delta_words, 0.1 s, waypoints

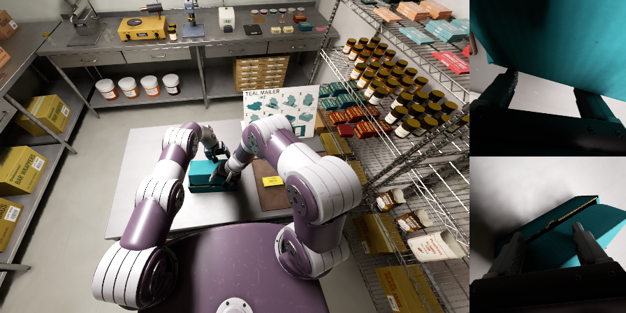R -68 777 382, -45 89 -3, -88 -44 15, 70. L -74 841 550, 24 97 6, -97 24 -4, 84. Base. Head -8 56. Camera 901, 0 83 56, 100 0 0

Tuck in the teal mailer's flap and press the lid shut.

R right 1 down 2 away 8 tipaway 3 ccw 4 tipright 1 L down 1 near 2 ccw 1 close 1 B500500500 E503498
